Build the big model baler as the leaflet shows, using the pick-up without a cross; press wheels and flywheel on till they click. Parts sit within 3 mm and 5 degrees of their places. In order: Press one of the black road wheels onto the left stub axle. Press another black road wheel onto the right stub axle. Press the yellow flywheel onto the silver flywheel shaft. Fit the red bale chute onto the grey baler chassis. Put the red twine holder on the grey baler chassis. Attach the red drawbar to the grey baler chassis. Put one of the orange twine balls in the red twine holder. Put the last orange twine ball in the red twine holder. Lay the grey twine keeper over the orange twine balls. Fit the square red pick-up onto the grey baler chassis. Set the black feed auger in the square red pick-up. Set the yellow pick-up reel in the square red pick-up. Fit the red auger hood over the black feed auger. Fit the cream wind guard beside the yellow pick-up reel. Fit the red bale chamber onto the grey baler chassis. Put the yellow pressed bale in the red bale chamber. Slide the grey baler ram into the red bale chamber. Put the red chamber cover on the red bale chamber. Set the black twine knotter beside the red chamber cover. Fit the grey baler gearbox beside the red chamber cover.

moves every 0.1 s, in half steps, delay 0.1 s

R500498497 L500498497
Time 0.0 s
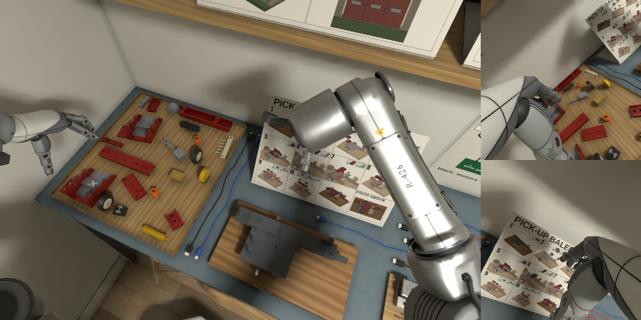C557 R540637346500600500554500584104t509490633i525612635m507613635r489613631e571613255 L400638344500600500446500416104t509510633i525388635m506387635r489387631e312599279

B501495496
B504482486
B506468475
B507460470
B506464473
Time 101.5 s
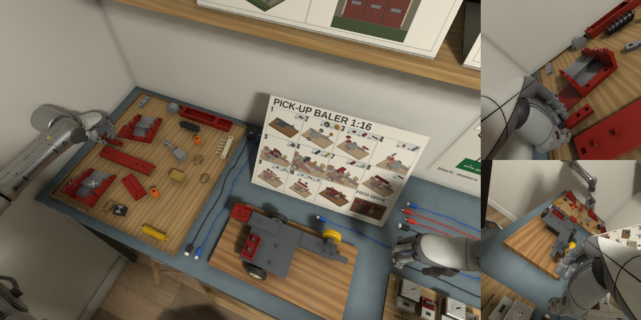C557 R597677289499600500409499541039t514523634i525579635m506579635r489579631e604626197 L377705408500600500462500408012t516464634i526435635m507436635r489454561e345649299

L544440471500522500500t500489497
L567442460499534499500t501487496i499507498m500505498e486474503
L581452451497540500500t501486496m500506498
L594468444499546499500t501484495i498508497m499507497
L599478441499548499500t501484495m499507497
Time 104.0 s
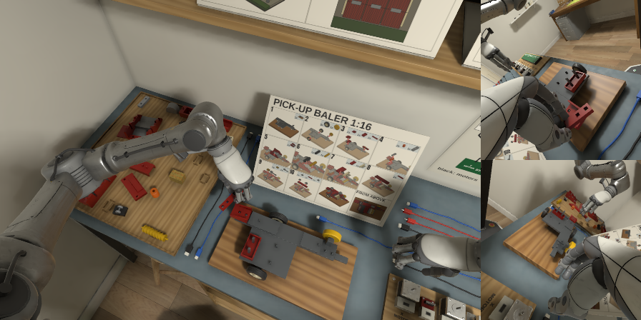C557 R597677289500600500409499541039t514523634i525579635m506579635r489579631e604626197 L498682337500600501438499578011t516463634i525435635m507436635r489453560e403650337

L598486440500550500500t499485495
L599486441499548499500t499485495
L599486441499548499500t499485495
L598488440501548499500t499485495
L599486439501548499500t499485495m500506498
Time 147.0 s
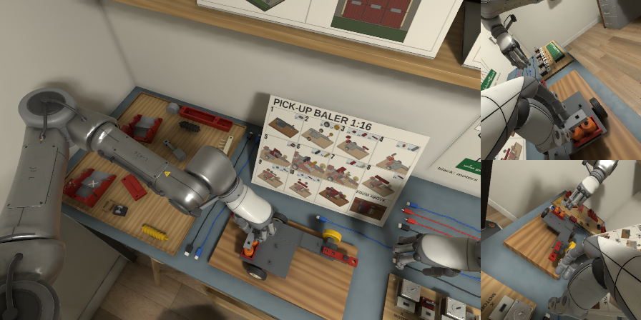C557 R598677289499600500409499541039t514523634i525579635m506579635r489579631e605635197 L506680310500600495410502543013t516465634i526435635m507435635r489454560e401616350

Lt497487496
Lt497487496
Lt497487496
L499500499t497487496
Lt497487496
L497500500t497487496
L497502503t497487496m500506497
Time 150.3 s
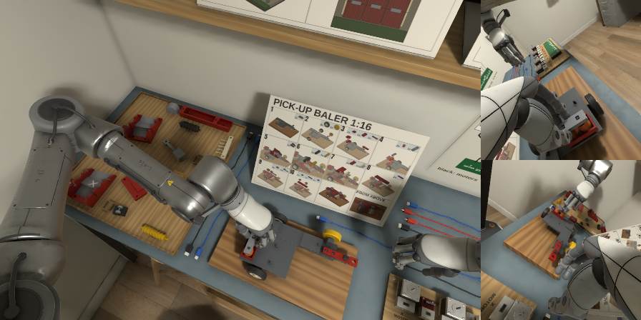C557 R598677289499600500409499541039t514523634i525579635m506579635r489579631e605635197 L505686310500600496409501542017t516467635i526434636m507434635r489454560e400620350

Lt499503500i500496500m500496500
Lt499506500i500494500m500494500r500502504
Lt499504500r500501506
Lr500501506
Lm500499501r500501506
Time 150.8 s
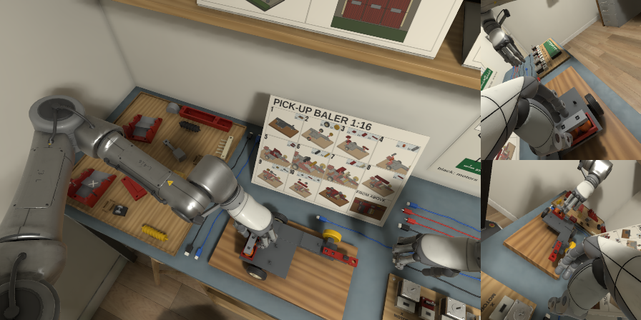C557 R598677289499600500409499541039t514523634i525579635m506579635r489579631e605635197 L505686310500600496409501542028t515472634i526428635m507428635r489455565e400620350

L497498497r500501505
Lr500501504
hold
L499498499
L496488501
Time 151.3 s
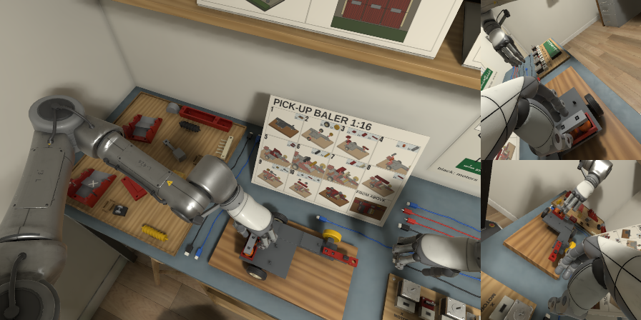C557 R598677289499600500409499541039t514523634i525579635m506579635r489579631e605635197 L505686310500600496409501542028t515472634i526427635m507427636r489457571e400620350

L493474507
L477462522500498500500t499503500i499496500m499496500
L461458541t499507500i499493500m499493500
L443464559500496503500t498510500i500490500m500490500
L430474574501496504500t498511499i500489500m500489499
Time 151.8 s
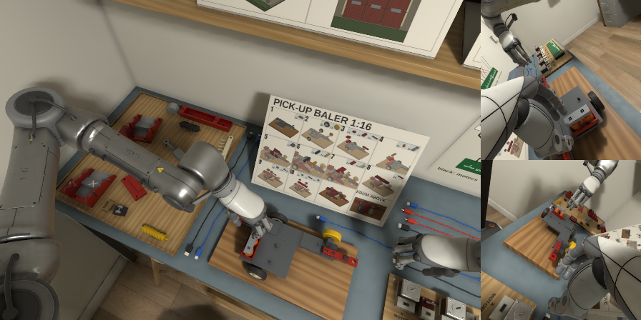C557 R598677289499600500409499541039t514523634i525579635m506579635r489579631e605635197 L498678318500600497408501540041t514478634i525420635m507420636r489457571e391611347

L424486583501496504500t498511499i500489500m500489499
L422496586503496503500t498511500i500489500m500489500
L422502586501496504500t498511500i500489500m500489500
L422504586501496504500t498511500i500489500m500489500
L423504587501496504500t498511500i500490500m500489500
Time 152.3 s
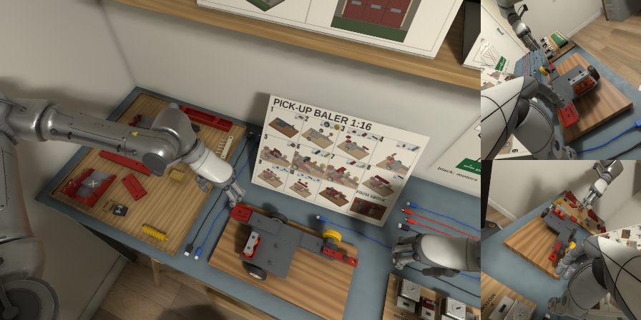C557 R597677289499600500409499541039t514523634i525579635m506579635r489579631e605635197 L478676340498600498407499537077t511495634i526402635m507402635r489457571e373603339

L423504587504496504500t498511500i500490500m500489500
L422504586504496504500t499509500i500491500m500491500
L422506586501494504500e483490486
L422504586501494504500
L423504584501496504500
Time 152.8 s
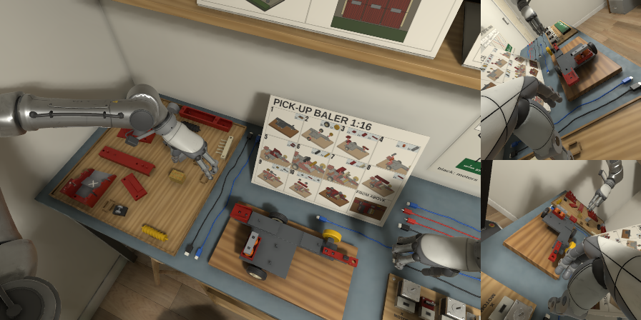C557 R597677289499600500409499541039t514523634i525579635m506579635r489579631e605635197 L458678363496600499406496533102t509508634i526390635m507390635r489457571e365601334

L423504584503496506500
L423508584503496506500
L423508584504496504500
L423510584503496503500
L424510586501494504500
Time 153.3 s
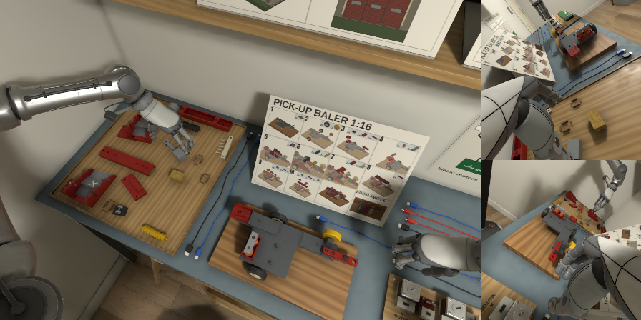C557 R597677289499600500409499541039t514523634i525579635m506579635r489579631e605635197 L438680386493600501405493529102t509508634i526390635m507390635r489457571e364603333

L423514584503494506500e525518520
L424516583503496506500
L424516583504496504500
L426520581503496506500
L426520584503496506500
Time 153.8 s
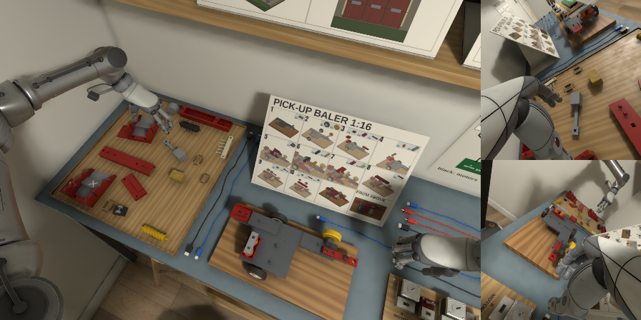C557 R597677289500600500409499541039t514523634i525579635m506579635r489579631e605635197 L419684409491600501404491525102t509508634i526390635m507390635r489457571e371610339

L434526576503496506500
L447534560
L467528535501498504500
L486512511
hold
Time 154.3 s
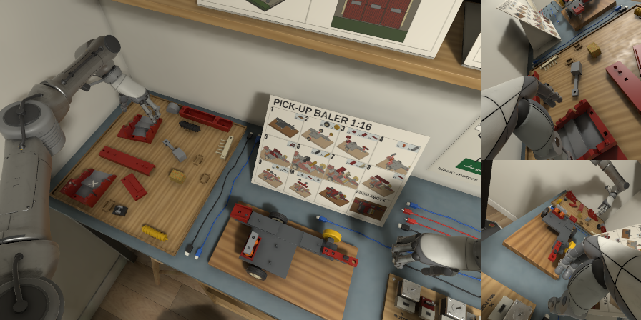C557 R597677290499600500409499541039t514523634i525579635m506579635r489579631e605635197 L407691422489599501403489523102t509508634i526390635m507390635r489457571e387620346

hold
hold
hold
L504498496
L506498494
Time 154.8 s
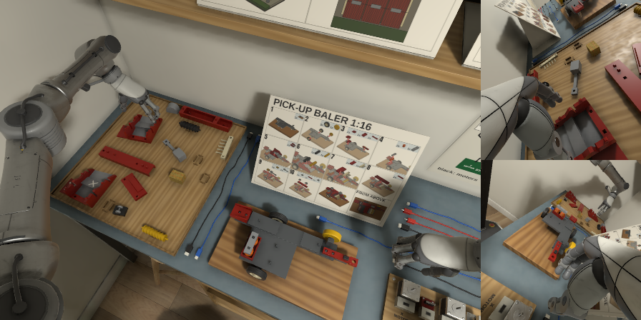C557 R597677289499600500409499541039t514523634i525579635m506579635r489579631e605635197 L407691422488599502403488523102t509508634i526390635m507390635r489457571e387620346

hold
L503496494
hold
hold
L496508490
L493520484503498500500e486504497
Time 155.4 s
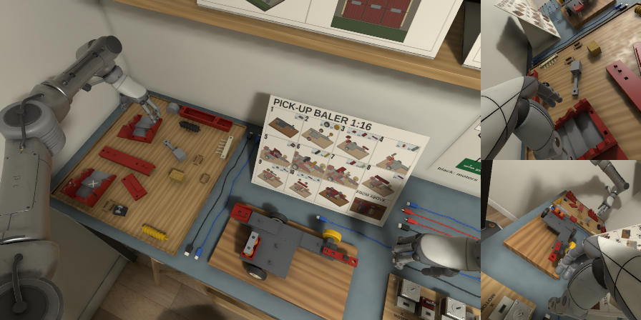C557 R597677289499600500409499541039t514523634i525579635m506579635r489579631e605635197 L407691422488599502403488523102t509508634i526390635m507390635r489457571e386620346

L490532484e487508496
L493534487e503516500
L497532491
L500526494t500498500i500502500m500502500
L501518496t501495500i500505500m500506500
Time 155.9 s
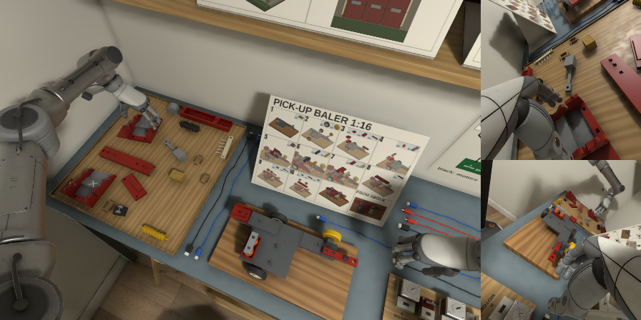C557 R597677289499600500409499541039t514523634i525579635m506579635r489579631e605635197 L406700420488599503403488522102t509508634i526390635m507390635r489457571e384623345

L501506496t501492500i500508500m500509500
Lm500505500
L500500494t501496500i500504500m500505500
Lt500491501m500504500
Lt501473501i499512502m500513500r500500498
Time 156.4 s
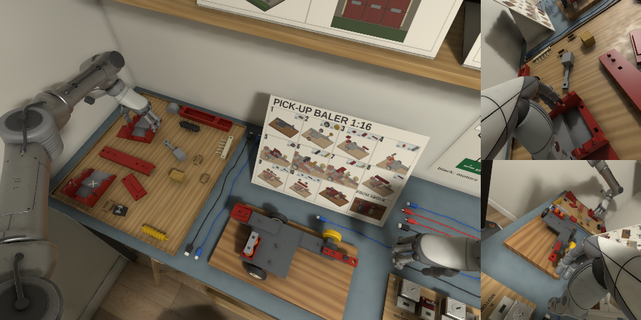C557 R597677289499600500409499541039t514523634i525579635m506579635r489579631e605635197 L406702420488599503403488522087t510501634i526398635m507398635r489457571e384624345

Lt502456496i499520501m500521498r500500497
Lt502457495i499521501m500521498r500500497
L500498497t497516499i501496498m500494500r500500502
Lt494533502i501485498m500485502
hold
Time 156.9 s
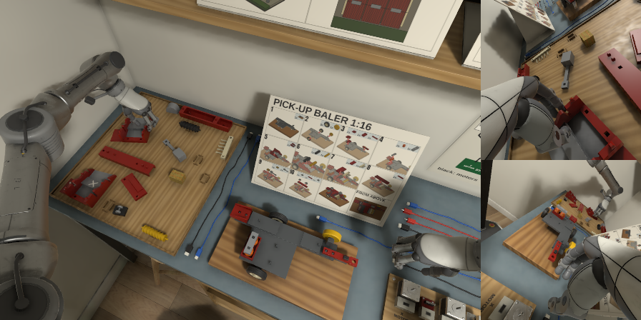C557 R597677289499600500409499541039t514523634i525579635m506579635r489579631e605635197 L406702420488599503403488522048t514475634i525411636m507411635r489457570e384624345

Li500495499
Li500500501
Li500500501m500499500
Lt499504500i500497501m500496500
Lt499507500i500493500m500492500
